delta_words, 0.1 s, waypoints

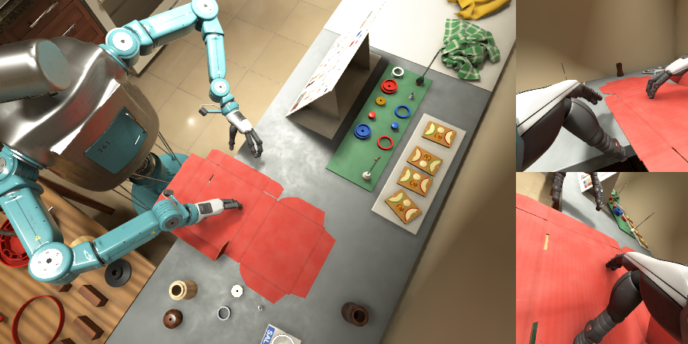R -231 980 229, 3 100 1, 95 -3 31, 96, tips 14 -29 113, 21 118 116, 4 123 115. L -142 944 441, -2 75 -66, -83 36 43, 96, tips 15 11 123, 21 -104 125, 4 -106 125. Base. Camera 984, -9 93 35, 100 10 0

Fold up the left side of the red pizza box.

R left 2 down 11 near 2 tipaway 0t501506504i500499500m500497501 L left 2 down 22 near 8 tipnear 4 cw 2 tipleft 2t500500500i500498499m500500500 B500500500
